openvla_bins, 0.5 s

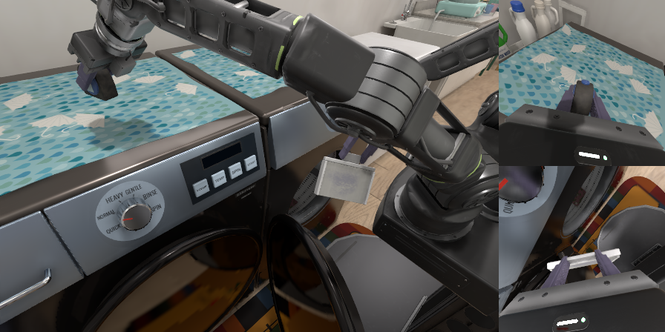R 323 -30 786, -28 72 64, 96 20 19, 59. L -323 -179 522, -68 23 70, 51 -54 67, 32. Camera 1304, 3 -76 -64

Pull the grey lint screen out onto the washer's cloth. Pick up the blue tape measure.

120 71 53 105 160 163 116 128 128 128 128 128 128 51
